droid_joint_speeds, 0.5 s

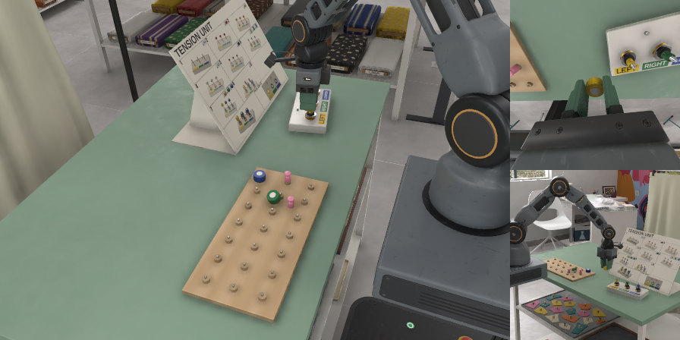R joints 36 38 101 0 42 -46, 441 -273 119, 0 0 -100, 18 -98 0, 26. Torso joints 496. Base. Camera 153 664 701, 33 -70 -63, -92 -40 -4

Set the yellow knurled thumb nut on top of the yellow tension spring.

[0.15, 0.30, -0.44, 0.00, 0.13, -0.21, 0.77, 0.000, 0.000, 0.000, 0.000]
